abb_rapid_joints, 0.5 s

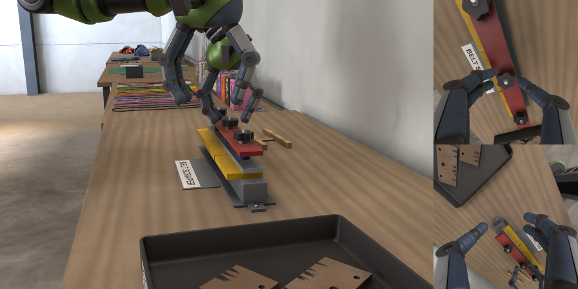R joints 5 -18 124 -16 -69 -155, 403 -281 191, 0 0 -100, -87 49 0, 60, tips 0 -39 145, 12 38 146, -12 38 147. L joints -35 4 89 -9 -54 -166, 481 -38 112, 0 0 -100, 92 -40 0, 39, tips 0 29 145, 12 -26 146, -12 -28 147. Torso joints 834. Base. Camera 307 -892 280, 16 95 -25, 98 -17 -1
T_ROB_R: MoveAbsJ [5.3,-17.9,123.6,-16.4,-69.0,-155.1], vmax, fine, tool0;
T_ROB_R: g_MoveTo 59.9;
T_ROB_R: Set_thumb [0.0,-39.1,145.0];
T_ROB_R: Set_index [11.5,37.9,146.5];
T_ROB_R: Set_middle [-11.5,37.9,146.8];
T_ROB_L: MoveAbsJ [-34.6,3.8,89.3,-8.8,-54.0,-166.4], vmax, fine, tool0;
T_ROB_L: g_MoveTo 39.1;
T_ROB_L: Set_thumb [0.0,29.2,144.9];
T_ROB_L: Set_index [11.5,-26.2,145.8];
T_ROB_L: Set_middle [-11.5,-27.8,146.5];
Set_torso [834.2];
Set_base [0.0,0.0,0.0];

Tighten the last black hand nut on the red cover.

T_ROB_R: g_MoveTo 60.6;
T_ROB_R: Set_thumb [0.0,-39.4,145.0];
T_ROB_R: Set_index [11.5,38.3,146.5];
T_ROB_R: Set_middle [-11.5,38.3,146.8];
T_ROB_L: MoveAbsJ [-31.2,-2.9,103.9,-14.8,-63.7,-157.0], vmax, fine, tool0;
T_ROB_L: g_MoveTo 59.4;
T_ROB_L: Set_thumb [0.0,39.2,145.9];
T_ROB_L: Set_index [11.5,-37.2,146.8];
T_ROB_L: Set_middle [-11.5,-37.8,146.5];
Set_base [0.2,-0.1,0.0];
